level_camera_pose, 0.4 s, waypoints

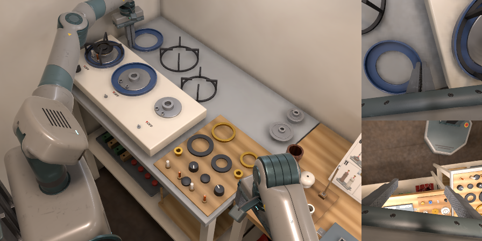R 174 861 378, 0 100 0, -44 0 90, 128. L -227 1116 1398, 0 100 -1, -84 -1 -54, 4. Base. Camera 1135, 0 77 64, 100 0 0
R544715345500600500456500590128 L443779599500600499416499446004 B500500500

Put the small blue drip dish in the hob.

R544715344500600500456500590128 L446760592500600499411499455000
